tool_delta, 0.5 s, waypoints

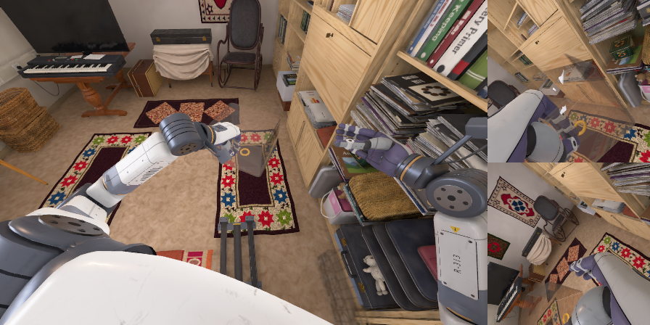R 241 296 335, -88 9 47, 47 31 83, 96, tips 15 -12 123, 21 106 124, 4 106 125, -13 107 122, -28 104 102. L -29 421 401, 16 97 19, -60 25 -76, 0, tips 15 -38 124, 20 -51 126, 6 -49 125, -12 -46 121, -28 -49 109. Head 22 50. Camera 1457, 0 77 64, 100 0 0

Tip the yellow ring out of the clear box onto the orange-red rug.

R507473669535488497500 L388625466501490464500t502469485i500519491m499508496r501503499l500500500
